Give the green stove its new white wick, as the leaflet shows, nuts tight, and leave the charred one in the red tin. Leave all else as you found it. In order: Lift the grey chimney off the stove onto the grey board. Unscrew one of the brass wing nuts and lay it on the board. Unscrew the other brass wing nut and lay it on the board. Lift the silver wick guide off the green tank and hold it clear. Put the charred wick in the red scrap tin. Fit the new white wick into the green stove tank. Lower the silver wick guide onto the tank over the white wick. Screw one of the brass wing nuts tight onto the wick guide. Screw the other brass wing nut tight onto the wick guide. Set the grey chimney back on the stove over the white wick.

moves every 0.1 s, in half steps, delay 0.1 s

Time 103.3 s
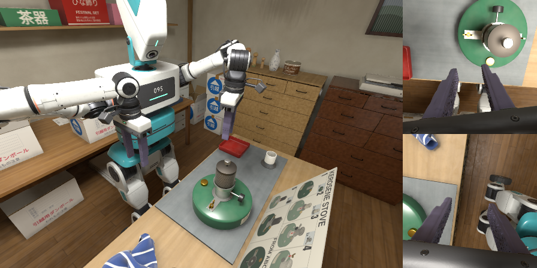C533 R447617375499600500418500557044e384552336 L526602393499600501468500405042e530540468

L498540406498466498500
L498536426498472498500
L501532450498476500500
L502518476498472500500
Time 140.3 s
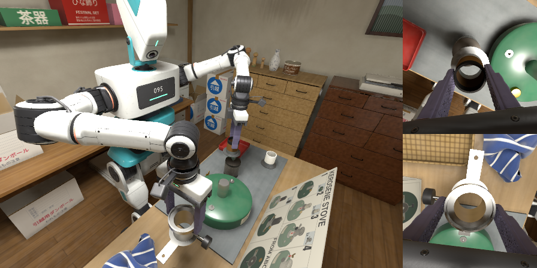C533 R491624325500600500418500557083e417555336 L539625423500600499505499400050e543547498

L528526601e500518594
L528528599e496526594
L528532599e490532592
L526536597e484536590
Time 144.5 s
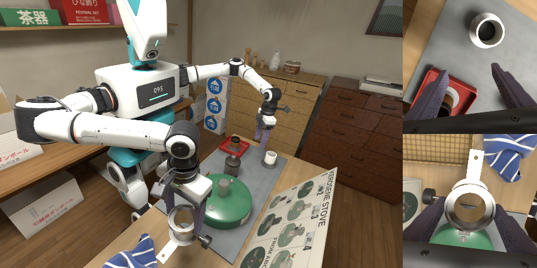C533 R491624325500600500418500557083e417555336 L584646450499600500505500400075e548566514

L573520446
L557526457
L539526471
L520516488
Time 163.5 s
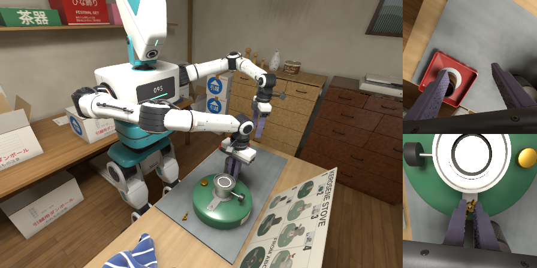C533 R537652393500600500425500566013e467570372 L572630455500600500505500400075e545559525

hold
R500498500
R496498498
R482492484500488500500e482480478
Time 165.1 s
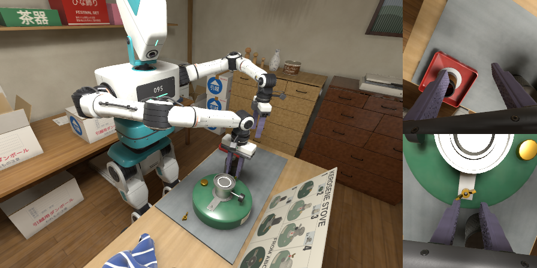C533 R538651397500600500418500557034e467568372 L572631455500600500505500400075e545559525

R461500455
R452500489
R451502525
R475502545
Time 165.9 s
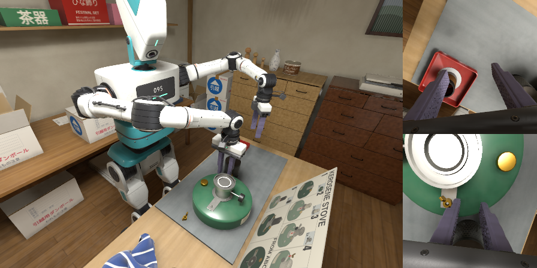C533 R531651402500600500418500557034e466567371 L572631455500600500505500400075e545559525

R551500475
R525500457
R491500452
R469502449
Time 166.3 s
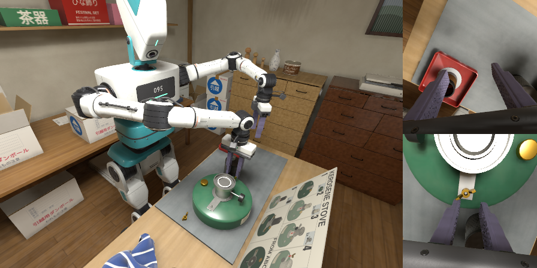C533 R538651397500600500418500557034e467569372 L572631455500600500505500400075e545559525

R461502455e469482451
R452500489e471474461
R451500525
R475500545
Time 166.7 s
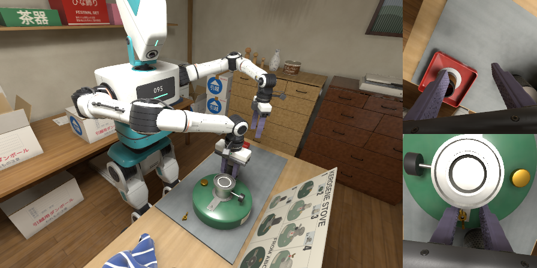C533 R531651391501600500418501557034e462566365 L572631455500600500505500400075e545559525

R509500550
R529500551
R537500545
R546500509
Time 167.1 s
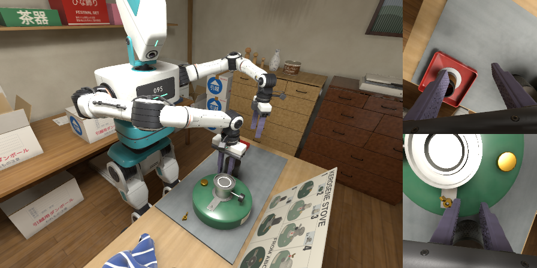C533 R530651400500600500418500558034e465565369 L572630455500600500505500400075e544559525

R551500473
R525500455
R491500452
R469502449
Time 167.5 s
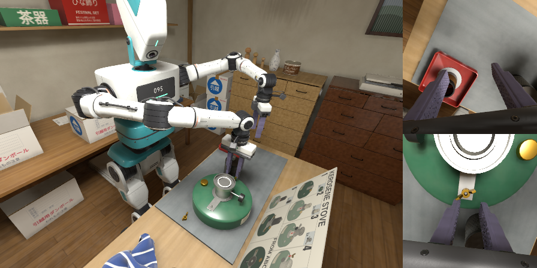C533 R538651397500600500418500557034e467569373 L572631455500600500505500400075e544559525

R461502455
R452500489
R449500525
R475500545
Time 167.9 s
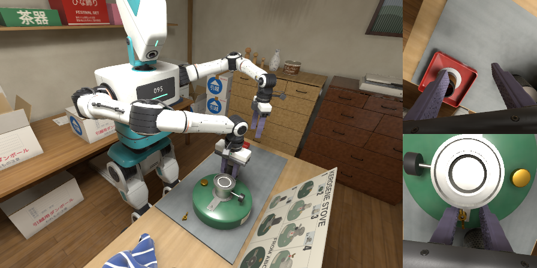C533 R529651392501600500418501557034e461565363 L572631455500600500505500400075e545559525

R509500550
R529500551
R537500545
R546500509
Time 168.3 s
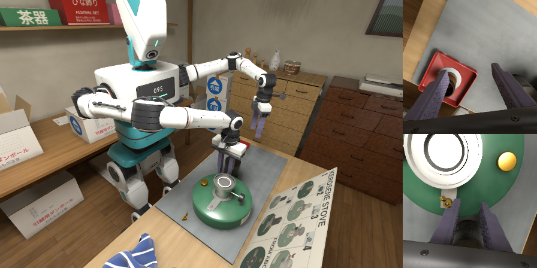C533 R531651402500600500418500557034e466567371 L572631455500600500505500400075e545559525

R551500473
R525502457
R495502456500496498500
R487506466500484498500
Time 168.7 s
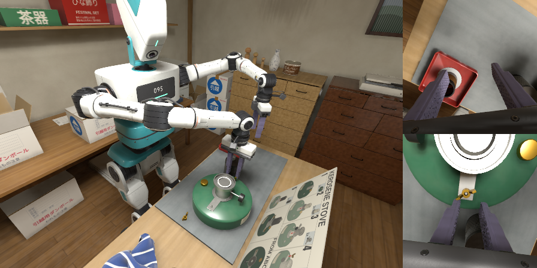C533 R538651398500600500418500557034e468570375 L572631455500600500505500400075e544559525

R498510478498468500500
R504510492498444500500
R502504500500432500500
R498500500500454500500
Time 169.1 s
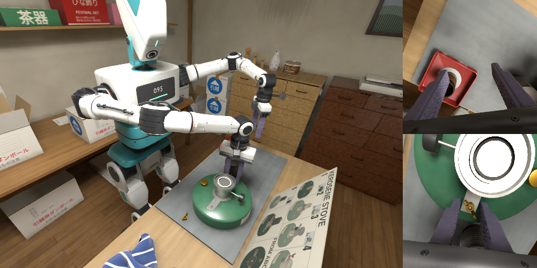C533 R538653393500600500404500528034e467571371 L572631455500600500505500400075e545559525

hold
hold
hold
R500500500500500500466
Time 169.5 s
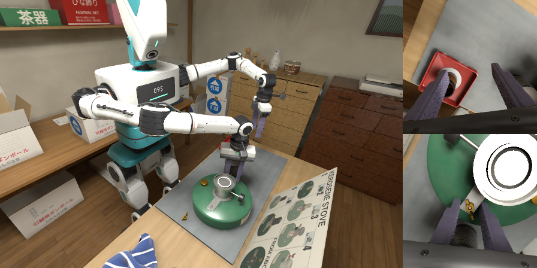C533 R537653393500600500401500515034e467571371 L572630455500600500505500400075e544559525

hold
hold
hold
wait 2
R502500502500524500500e500492504
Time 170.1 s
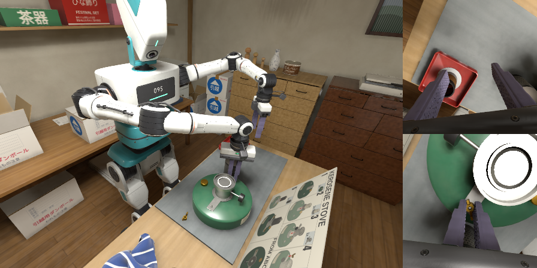C533 R537653393500600500401500515013e467571371 L572630455500600500505500400075e544559525

R502500502500568500500
R500500502500598500500
R500500500500608500500
R500500500500608500500
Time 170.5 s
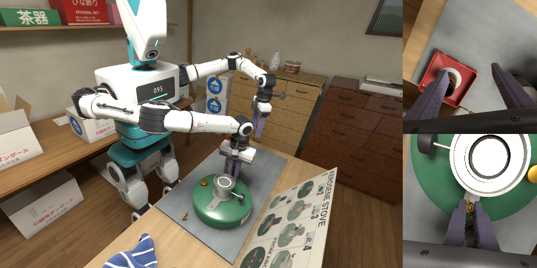C533 R537653393500600500423500564013e467570372 L572631455500600500505500400075e545559525

R500500502500606500500
R502500502500600500500
R500500502500588500500
R500500502500564500500e502488506
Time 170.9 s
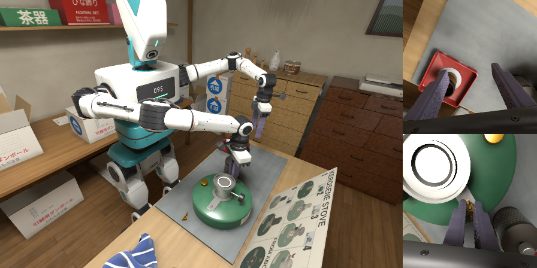C533 R537653393500600500487500599013e467568373 L572630455500600500505500400075e545559525

R500500502500532500500
hold
hold
R500500502502506500521
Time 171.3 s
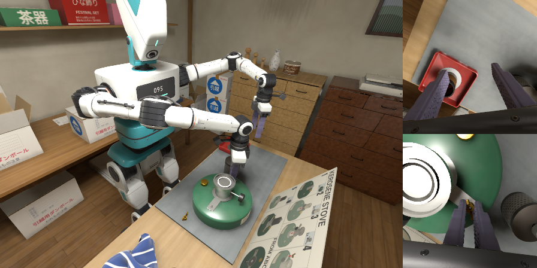C533 R537653393500600499506501600013e467567373 L572631455500600500505500400075e545559525

hold
hold
hold
R500496498
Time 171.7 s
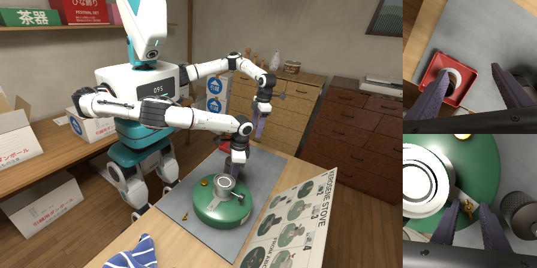C533 R537653394500600500508500600034e467567373 L572631455500600500505500400075e545559525

R500476498
R500452498500498500500
R498428498500488500500
R490416492500478500500
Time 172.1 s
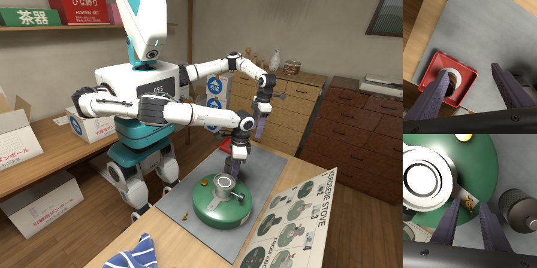C533 R537643393500600500505500600034e466562372 L572631455500600500505500400075e545559525

R463428471500474500500
R435452453500472502500
R421478440500472500500
R417498436500472500500
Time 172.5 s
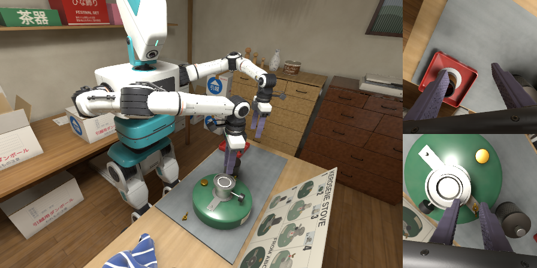C533 R525632384501600500484500599034e454553360 L572630455500600500505500400075e545559525

R415514436500472502500
R415526438500472502500e427498440
R419536440500472502500
R423544442500472502500
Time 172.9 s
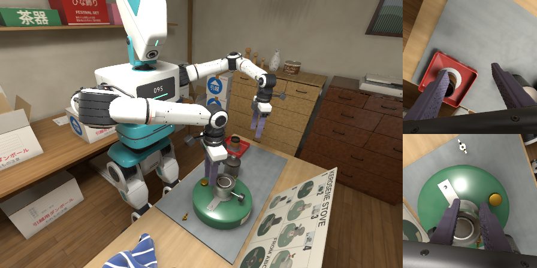C533 R507637371501600500463501593034e438553346 L572631455500600500505500400075e545559525

R427556446500472502500
R435566451500472502500
R447578461500472502500
R459584469500474502500
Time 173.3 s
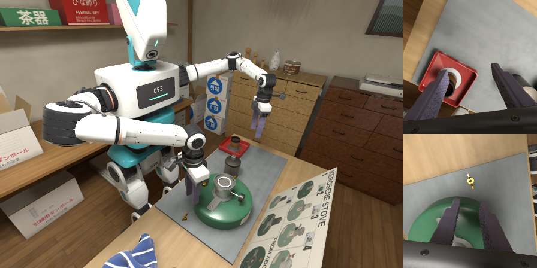C533 R493651360501600500444500583034e425560337 L572630455500600500505500400075e544559525

R474572481500480502500
R490554492500486500500
R498530498500492500500
hold
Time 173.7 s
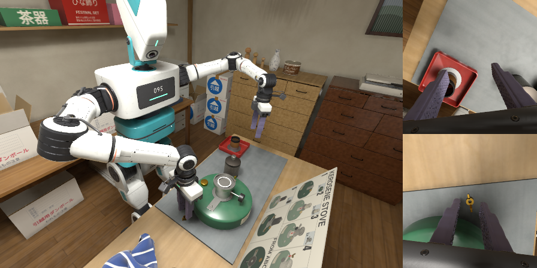C533 R490663358500600501435500576034e424567336 L572631455500600500505500400075e544559525

hold
hold
hold
R500514500500502500500
R502530500e510508502
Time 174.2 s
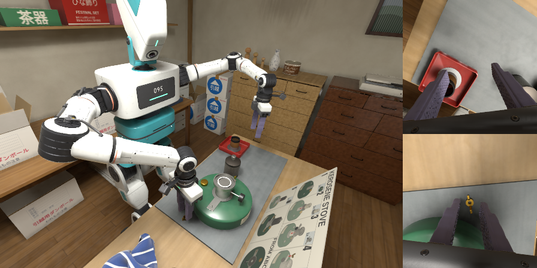C533 R490664358500600500435500576034e424567336 L572630455500600500505500400075e545559525

R500532500500502500500
R500524502
R500514500
hold
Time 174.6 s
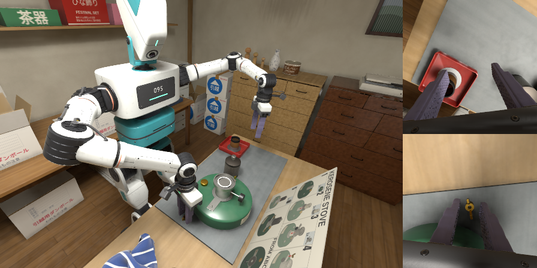C533 R490670358500600500436500577034e426569336 L572631455500600500505500400075e545559525

R500500500
hold
R500500500500500500466
hold
hold
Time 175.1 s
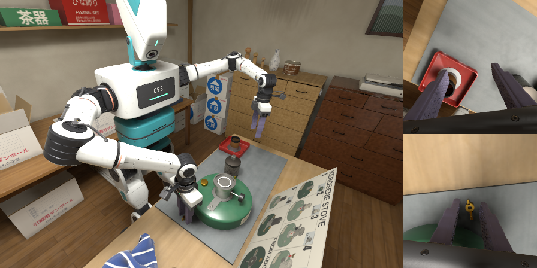C533 R490670358500600500436500577021e426569336 L572631455500600500505500400075e545559525

hold
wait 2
R500498500
R500490500
R502476500
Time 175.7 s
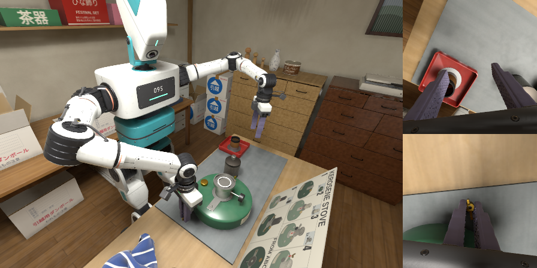C533 R490669358500600500436500577013e426569336 L572631455500600500505500400075e545559525

R504448500500492500500
R512422500500486500500
R532410503500482500500
R554416505500480502500
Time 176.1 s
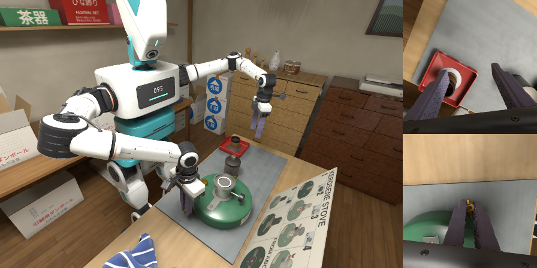C533 R493654358501600500429500571013e425562337 L572630455500600500505500400075e545559525

R578446508500478502500
R592478508500480500500
R578504508498484498500e567508535
R554518505498488498500
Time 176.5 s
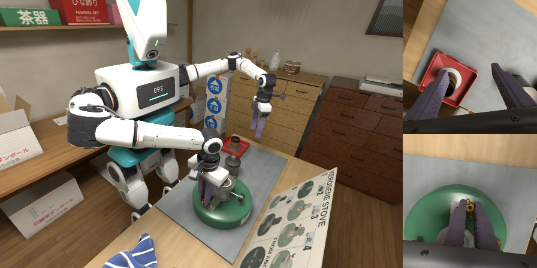C533 R509647360499600501420499560013e436562342 L572631455500600500505500400075e545559525

R528514501
hold
R500500500500500498500
hold
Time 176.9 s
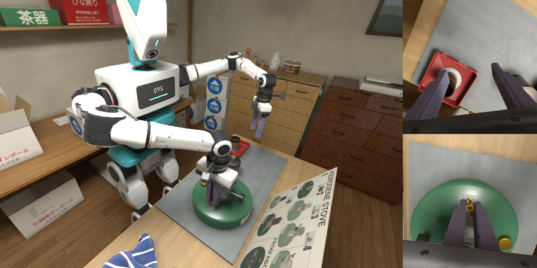C533 R514649360500600500418500557013e443563346 L572630455500600500505500400075e545559525

hold
R500502498
R498506496
R498510498
R500512500
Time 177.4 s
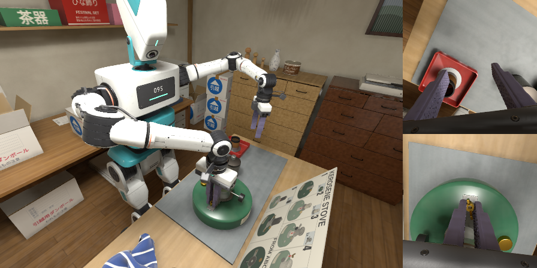C533 R514650360500600500418500557013e442564346 L572631455500600500505500400075e545559525

R500512500
R500512500500508500500
R498508500500546502500
R498504500500586502500
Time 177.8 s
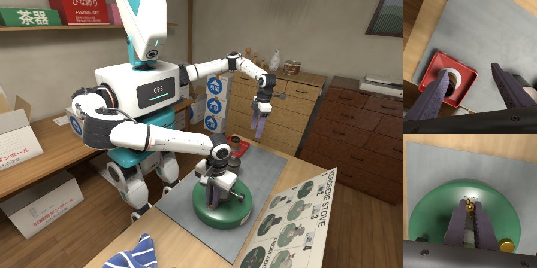C533 R514652360500600500422500563013e443565346 L572630455500600500505500400075e545559525

R498504500500604502500
R498504500500600502500e504488506
R498504500500564502500
R498504500500524502500
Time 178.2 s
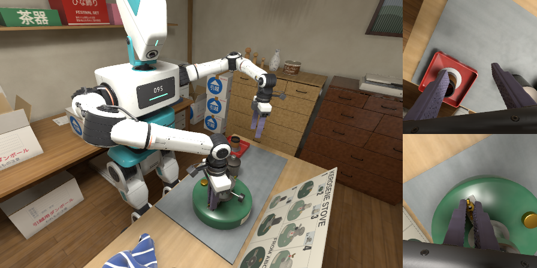C533 R514652360501600500476500597013e443563346 L572631455500600500505500400075e545559525

hold
hold
R498504500500500500521 L500500500500500500467
hold
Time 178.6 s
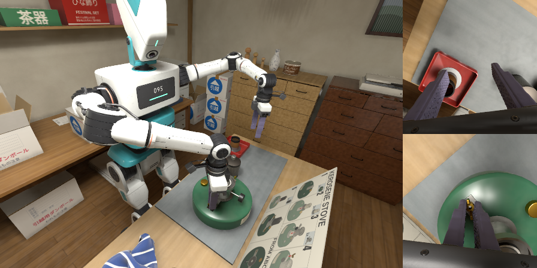C533 R514652360501600500486500599013e443562346 L572630455500600500505500400075e545559525

hold
hold
hold
hold
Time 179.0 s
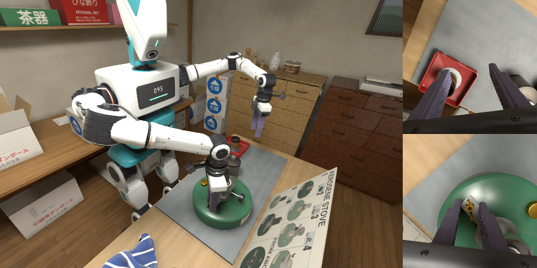C533 R514652359500600500486500599034e443563346 L572631455500600500505500400056e544559525

R500500502500492500500
R500500500500454500500
R500500500500414500500
R500500500500396500500
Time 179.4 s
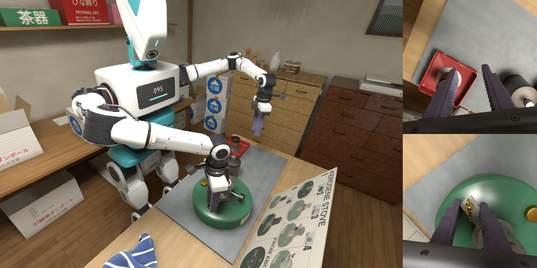C533 R514652360500600500463500593034e443564346 L572630455500600500505500400042e544559525

R498500498500400500500
R482492484500438500500
R463488475500478500500e462484479
R450490497
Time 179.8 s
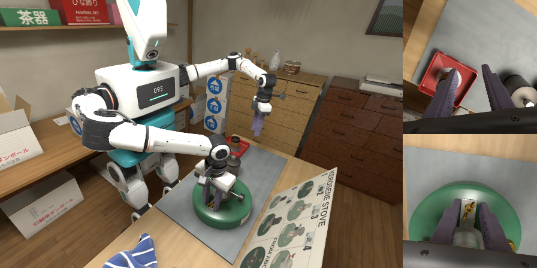C533 R512652358500600500419500559034e441565344 L572631455500600500505500400042e544559525

R449496527
R477500544
R509500548
R531500549
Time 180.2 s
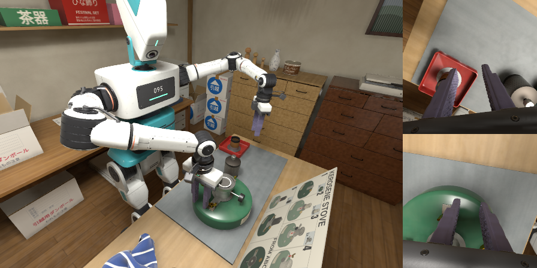C533 R504651363501600500418501557034e436562342 L572630455500600500505500400042e545559525

R537500543
R546500509
R551500475
R525500455
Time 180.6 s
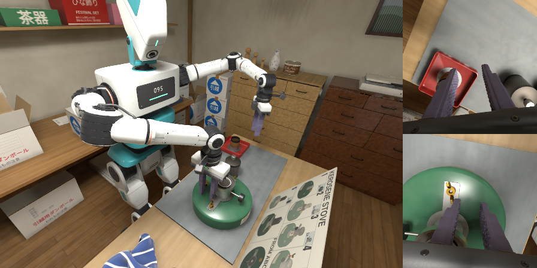C533 R511651369500600500418500557033e443563346 L572630455500600500505500400042e544559525

R491500452
R469502449
R461502455
R452500491e460486479
